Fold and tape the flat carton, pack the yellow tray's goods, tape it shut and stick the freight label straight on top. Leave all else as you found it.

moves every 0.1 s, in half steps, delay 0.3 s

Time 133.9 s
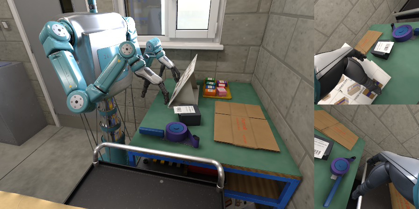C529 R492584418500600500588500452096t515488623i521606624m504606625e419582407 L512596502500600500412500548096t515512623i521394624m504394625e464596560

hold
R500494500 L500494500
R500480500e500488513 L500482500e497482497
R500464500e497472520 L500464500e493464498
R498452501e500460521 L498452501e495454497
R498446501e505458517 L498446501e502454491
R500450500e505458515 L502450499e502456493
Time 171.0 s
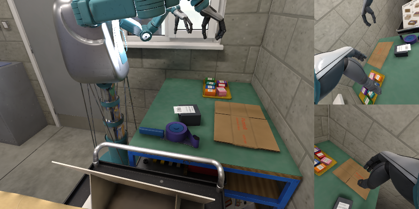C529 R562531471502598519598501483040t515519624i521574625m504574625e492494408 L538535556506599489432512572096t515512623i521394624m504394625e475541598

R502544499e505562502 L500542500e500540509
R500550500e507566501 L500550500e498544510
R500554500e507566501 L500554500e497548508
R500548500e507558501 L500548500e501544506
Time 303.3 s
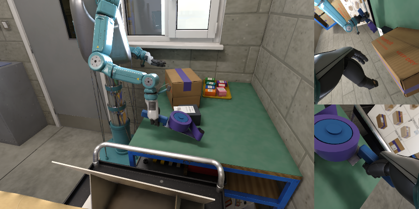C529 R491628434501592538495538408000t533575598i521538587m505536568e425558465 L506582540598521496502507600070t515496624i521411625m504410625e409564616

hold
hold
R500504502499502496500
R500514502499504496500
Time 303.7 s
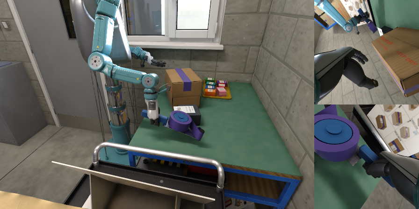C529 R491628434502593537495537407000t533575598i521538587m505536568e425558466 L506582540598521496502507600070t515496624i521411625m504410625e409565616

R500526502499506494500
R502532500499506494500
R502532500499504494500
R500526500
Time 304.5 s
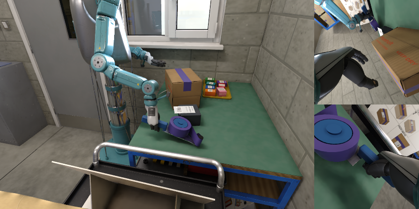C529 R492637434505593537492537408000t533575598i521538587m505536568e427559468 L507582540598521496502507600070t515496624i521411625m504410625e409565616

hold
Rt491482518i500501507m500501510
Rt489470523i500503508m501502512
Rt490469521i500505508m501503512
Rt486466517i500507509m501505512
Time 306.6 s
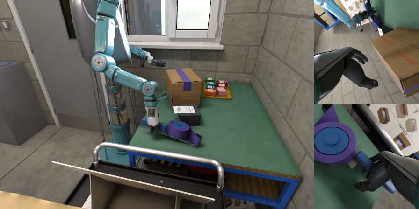C529 R492638434505593537492537407029t518507624i523557619m505545611e428560469 L506582540598521496502507600070t515496624i521411625m504410625e409565616

Ri506514499m500518506
Ri500513498m500519505
Ri494510497m501518503
Ri493510496m500514499
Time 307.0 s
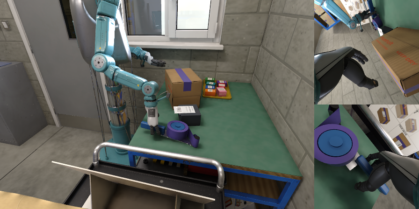C529 R492638434505593537492537407051t518507624i537579624m505566623e428560469 L506582540598521496502507600070t515496624i521411625m504410625e409565616

Ri493502500m500511497
Ri493496503m499503498
R500490500i493493504m499499500
R500476500i495494503
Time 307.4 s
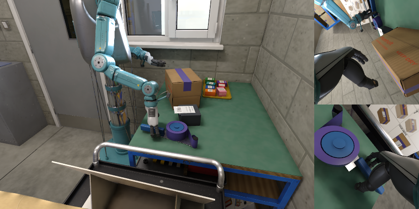C529 R492638434505593536492537407068t518507624i531592620m505587626e428560469 L506582540598521496502507600070t515496624i521411625m504410625e409565616

R500454500i497498502m500498500
R498434500i498500501e477488486
R498424500m500499500e478486482
R500426500
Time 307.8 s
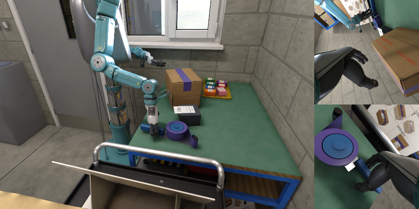C529 R492635434505593536492537407065t518507624i523586624m504588625e427559468 L506582540598521496502507600070t515496624i521411625m504410625e409565616

R502442500
R502460500
R500480500
hold
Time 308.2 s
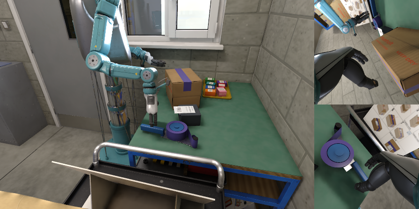C529 R492620434506593536492536407065t518507624i522587625m504587625e423557466 L506582540598521496502507600070t515496624i521411625m504410625e409564616

R500500500
hold
hold
hold
Rt499500500
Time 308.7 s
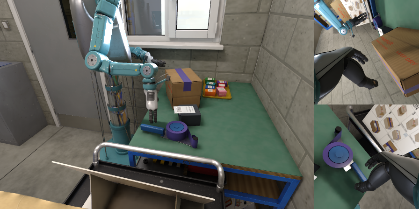C529 R492616434505593536492537407065t518507624i522587625m504587625e422557465 L506582540598521496502507600070t515496624i521411625m504410625e409564616

Rt498501500
Rt497496500i500505500m500505500
Rt498490500i500510500m500511500
Rt499486500i500515500m500515500
Rm500514500
Rt500493500m500509500
Rt500494499i499503500
Ri500503499
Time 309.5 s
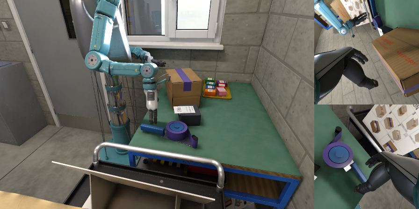C529 R492616434505593536492537407085t516498624i522597625m504597625e422557465 L506582540598521496502507600070t515496624i521411625m504410625e409564616

Ri500502499
hold
B499497502
B497486507
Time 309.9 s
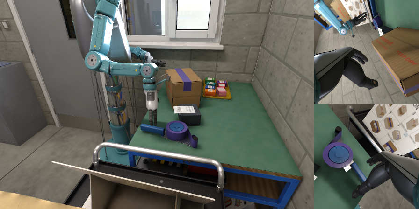C529 R492616434505593536492537407096t515488623i521604625m504606625e422557465 L506582540598521496502507600070t515496624i521411625m504410625e409564616

B494470514
B492457520
B491450523
B491451522
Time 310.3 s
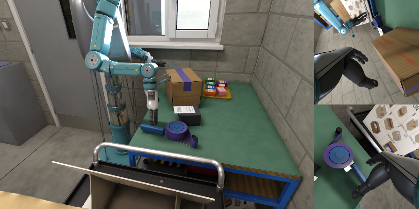C529 R493615433505593536493536407096t516488623i521601626m504606625e423557463 L507582540598521497501508600070t515496624i521411625m504410625e409564614

B493459519
B495473513
B498489506
hold
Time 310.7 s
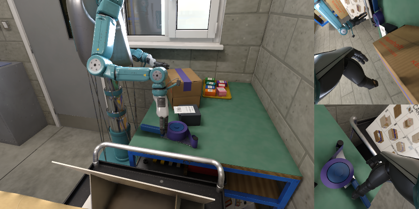C529 R504616417503593537499537407096t516488623i521601626m504606625e432557443 L511582524598521503495507600070t515496624i521411625m504410625e409564593

hold
hold
hold
hold
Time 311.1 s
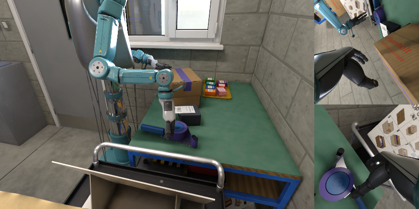C529 R509616412502593537501537407096t516488623i521601626m504606625e436557436 L513582519598521506492507599070t515496624i521411625m504410625e409564585

hold
hold
hold
hold
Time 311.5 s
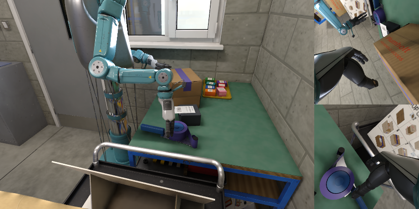C529 R509616413502593537501537407096t516488623i521601626m504606625e436557437 L513582520598521506493507599070t515496624i521411625m504410625e409564586

hold
R500498500
Re500508498 L500498500e503510506
Re498516496 L500498500e505518510
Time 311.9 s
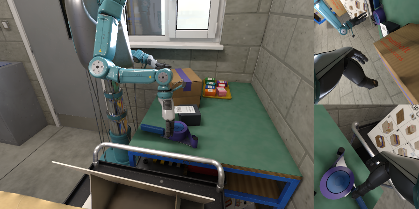C529 R509616413502593537501537407096t516488623i521601626m504606625e436557437 L513582520598521506493507599070t515496624i521411625m504410625e409564586

Re497522494 Le507524511
R500498500e497526494 Le509528513
Re499530492 Le511532513
Re499534492 Le513536513
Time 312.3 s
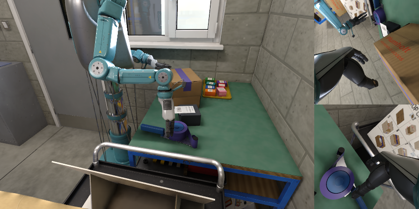C529 R509616413502593537501537407096t516488623i521601626m504606625e436558436 L513582520598521506492507599070t515496624i521411625m504410625e409566587

Re501536492 Le513538513
Re501536490 Le515540513
Re503536490 Le517538512
Re505534489 Le517538510
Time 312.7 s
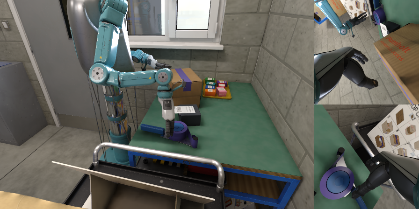C529 R509616413502593537501537407096t516488623i521601626m504606625e436564435 L513582520598521506492507599070t515496624i521411625m504410625e412573589

Re505532491 Le515534507
Re505528493 Le515532505
R500502500e505524493 L500500500e513526505
Re503520494 L500502500e510522503
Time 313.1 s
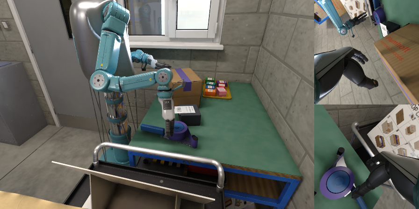C529 R509616413502593537501537407096t516488623i521601626m504606625e436572433 L513582520598521506492507599070t515496624i521411625m504410625e415581592

Le506514501
hold
hold
hold
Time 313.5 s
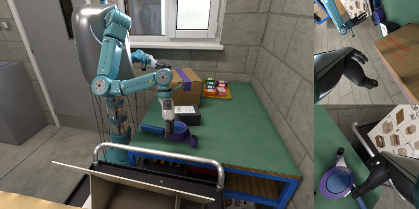C529 R508616413502593537501537407096t516488623i521601626m504606625e437577432 L513582520598521506493507599070t515496624i521411625m504410625e418587593

hold
R503500508500496496500t499508502i500499500m500497500 L499498508496500500500t500496500i500503500m500503500
R506500516497492492500t499513502i500494500m500491500 L498494518490500501500t500494500i500505500m500505500
R511500525496486484500t500515501i500492500m500488500 L495490535482500504500m500505500
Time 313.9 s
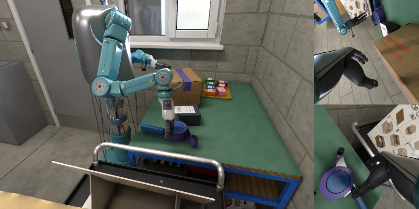C529 R508616413502593537501537407096t516488623i521601626m504606625e437578432 L513582520598521506493507599070t515496624i521411625m504410625e418587593

R514498535496480476500t500511500i500494499m500488500 L493488547474498505500t500495500i500505500m500505500
R516496541493476473500t500509499i500493499m500488500e455496517 L493484555470498505500t500495500i500503500m500501500
R516496543493476473500t500504500i500491500m500488500e451482497 L492482557468498505500t501487499i500508499m500504499
R516498543493476473500t500505500i500491500m500495500e450468481 L494482557468498505500t500498500i500502500m500501500
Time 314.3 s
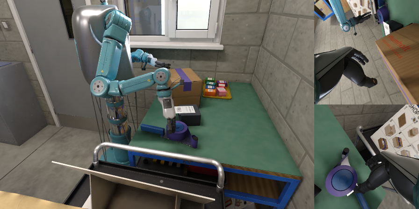C529 R510616417507593535511535407078t515502625i521593626m504596625e434578433 L512581525597523504492517598060t515491624i521416625m504415625e416587596

R518498542493474471500t500505500i500496500m500495500e453460475 L495486555468498505500t500503500i500499500
R519498544495474470500t500504500i500497500e460464480 L499490552469498507500m500500501
R517498545495476472500t500502500e465476495 L503494548467498507500
R516496543493476473500t500509499i500492499m500496499e469478495 L506500544469498507500
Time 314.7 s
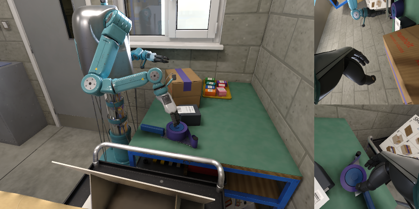C529 R515615425519593532534525409060t515509625i521583626m504584625e425575433 L511577537596528499490538592049t516483624i521421625m504418625e410586605

R516498543493474471500t500502500i500499500m500499500e474480497 L510506539469498509500
R518498542495474470500t500499500i500502500m500501500 L514510535469498509500
R518498542495474472500i500504500 L517514530469498511500
R518498542493474473500 L519518528471498511500
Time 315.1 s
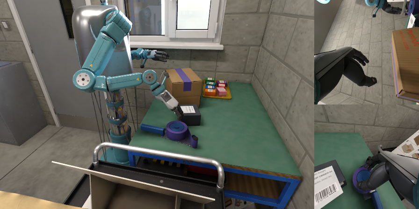C529 R519614434532589532554511416049t515515624i521578625m504580625e417569431 L511576546594532493486558580055t515488624i521419625m504418626e405584610

R518500542493476471500 L519518528471498511500
R518498540495476470500 L521520528471498511500
R518498540495474472500 L521520526471498511500
R518498542493474473500 L523522526471496513500
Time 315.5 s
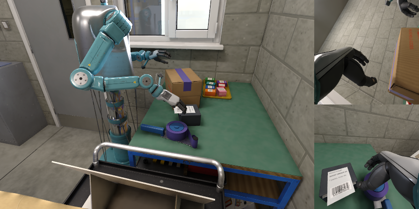C529 R523613444543583536569495428054t515512624i521582625m504582625e413568433 L515580553592538486480573565055t515488624i521419625m504418626e405583612

R518500542493476471500 L525522526471496513500
R518500542493476471500 L527524525471496515500
R518498540493474473500 L528526523471494515500
R520498540493474473500 L530526523471494515500
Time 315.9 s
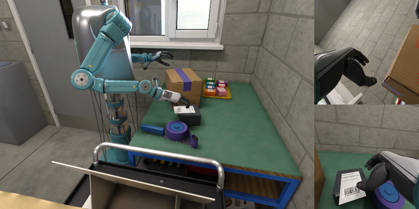C529 R527613453552575541578476443055t515512624i521582625m504582625e412569436 L519584558588542479472583547055t515488624i521419625m504418626e406583613

R520500540495474472500 L528530521471494515500
R520500542495474472500 L526532521471496515500
R520498540493474473500 L524536518471498515500
R520498540493476473500 L521538512471500513500
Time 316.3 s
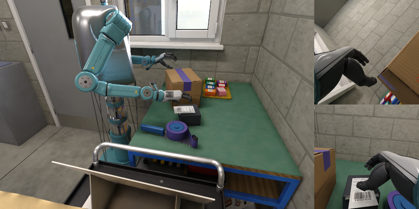C529 R532612462559565547580457459055t515512624i521582625m504582625e415572438 L525590563584546473461588528055t515488624i521419625m504418626e409583612

R520498540493476473500 L519542508471502513500
R520498540493474473500 L515544509471504511500
R520498540493474473500 L513544507471504511500
R520500538495476472500 L511544505471506511500
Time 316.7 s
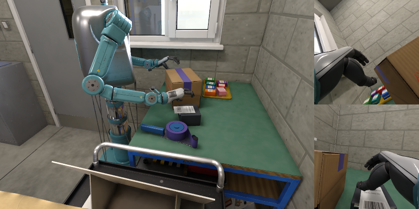C529 R536611471562555556576439476055t515512624i521582625m504582625e422576438 L530598566580548463452587509055t515488624i521419625m504418626e414582611

R518500536495478474500 L510540503473506511500
R515498527494482482500 L509530505481504508500
R510498517497488488500 L504520504488502505500
R505500508 L500510500494502503500
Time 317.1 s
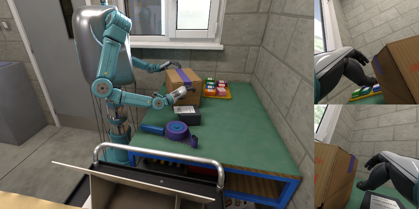C529 R540611480561545565565424492055t515512624i521582625m504582625e431580438 L532607567575545450445583492055t515488624i521419625m504418626e421580612

hold
L500500500
R500500500
hold
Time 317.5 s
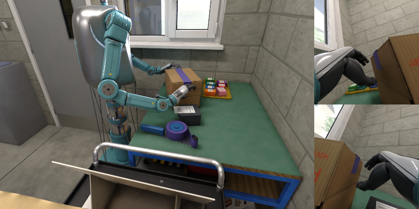C529 R542610483560542568559419498055t515512624i521582625m504582625e437582438 L533610567572543445442580486055t515488624i521419625m504418626e425579612

R498500504 L502500498
R497500510 L501500494
R498500518 L501500486
R498498524 L502500480
R498500524 L502500478
R498500522 L502500478
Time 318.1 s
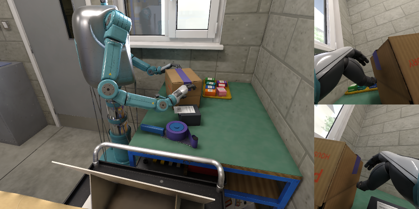C529 R542610484560542568559419498055t515512624i521582625m504582625e437582438 L533610566572543446442580487055t515488624i521419625m504418626e426579611

R498496516 L500496484
R499488510500498502500 L501490492498500502500
R501478510499498512500 L501478494497500510500
R503468510498496520500t503499500 L499468494498498520500t503500501
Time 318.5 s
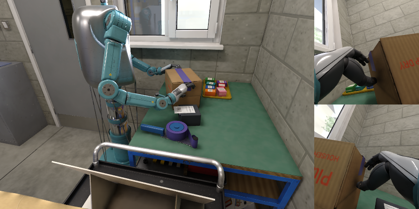C529 R541610489560542568559419498054t514512624i521582625m504582625e437583441 L533610562572543446442580487055t514488624i521419625m504418626e426580609

R503464510497496528500t504499500i502500500 L498464496497498528500
R505466512495496535500t505499500 L498466496495498535500t504500501i502499501
R505474514496496539500 L498470496494498537500
R505480514496494539500t505499500 L498476496494498537500t505500500i502498500
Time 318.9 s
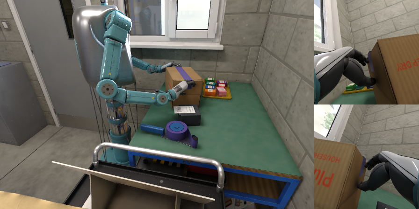C529 R542607490556548568565424499054t512512624i520582625m504582625e436580436 L534607562569548446436575485055t513488624i520419625m504418626e422581610

R506482516496494539500t506499501i502500501 L496482498494498537500t506501500
R506486516496494539500 L498488498494498537500
R506492516496494539500i503500501 L498492498494498537500t506501500i502499500e522500476
R506496516496494539500t507499500 L500496498494496537500t506501500e528492497
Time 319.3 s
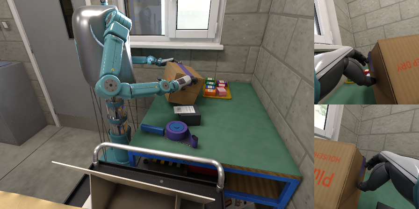C529 R543602491540563567583444503055t513512624i520582625m504582625e445571420 L532602563556563446419556481054t513488625i520419626m504418626e416586602

R506500516496494539500 L500500496492496537500t507502500i503499500e533486513
R506502518494494539500i502500500 L500502496492496537500e538482522
R504508518494494539500t507498500 L500506496492498537500i503499501e541478528
R504512518494496539500i502500499 L501512494492498537500t507501501e543476528
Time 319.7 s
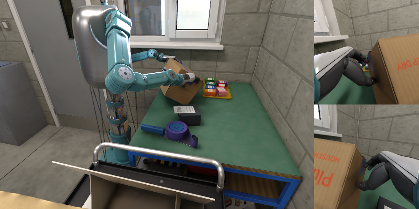C529 R543600492519573565595468507054t514512625i521582626m504582625e462557408 L531601565539574445408532477054t513488624i520418625m504418626e420586597

R505516514494496539500 L499516492490498537500t508501501e545472528
R507518513494496539500 L499520492490498537500e545470526
R507522513494496537500 L499524494490498537500t508502500i502498500e544470520
R506526516494496537500t508499501 L500528496490496537500e543474508
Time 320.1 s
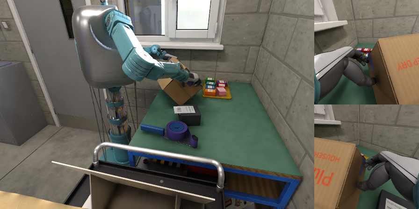C529 R544603494497579561599496511055t514512624i521582626m504582625e482542406 L530603566520579442404504473054t514488624i521419626m504418626e427582603

R506530516494496539500i501500501 L500530496490496537500i501499500
R506534518494496539500 L500534496492496539500t508503500
R506540518494496537500 L500540496490496539500
R504544518494498537500t508499500 L500544496489496535500i500499500
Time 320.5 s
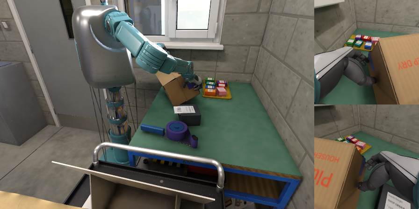C529 R545608495474579556597523513055t514511624i522582625m504582625e492540410 L529608567500578437407477471054t515487624i522418626m504418626e436576608

R504542518493498531500 L499542494491498529500
R502540516496498522500i500501500 L499538494494498523500t508503501
R499528512497500514500 L501528492495498515500
R497516510 L501516490
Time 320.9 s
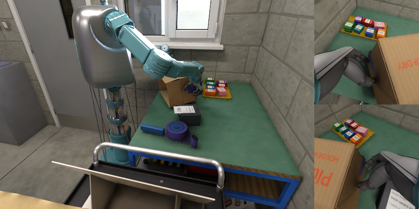C529 R546616496452571551586549513055t515512625i522581626m504582625e498549419 L528616568482571432418451471054t515488624i522418626m504418626e444572605

R497506510
Lt509503500
L503500490i500499500
Li500499499
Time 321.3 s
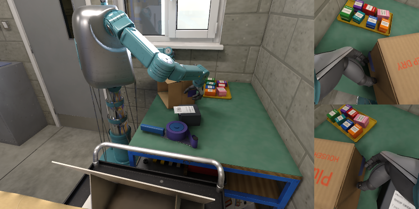C529 R547622497443567548580559513055t515512625i521582626m504582625e500554426 L527622569474566430424441473055t515488625i521418626m504418626e449569602

L503498490t509503499
R497500506i500500499 L501496492
R500500496 L498496502
R504500483t509499500 L495498515
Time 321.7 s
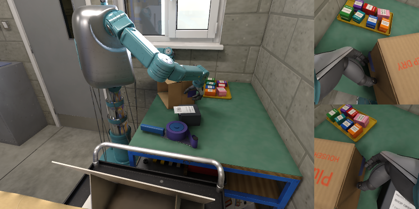C529 R547622497443567548580559513055t514512625i521582626m504582625e500554426 L527623569474566430424441473056t514489625i521418625m504418626e449569602

R506500475 L494500525i500500501
R507500473t501500500i500500501 L495502529t501499501i500501501
R506500481t494501500 L496502521t494498501
R503502492500500500500t493501500 Lt493497501
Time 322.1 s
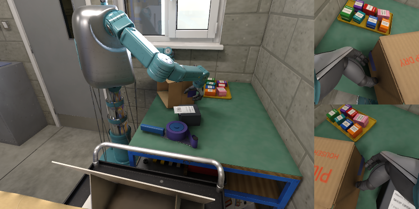C529 R547622496443566549580559513056t520511625i521582625m504582625e500554425 L527622570474566430424441473058t521491624i521417625m504418626e448569603

Lt494498500
Rt497500500
hold
R502504498502500496500 L500500500501500494500
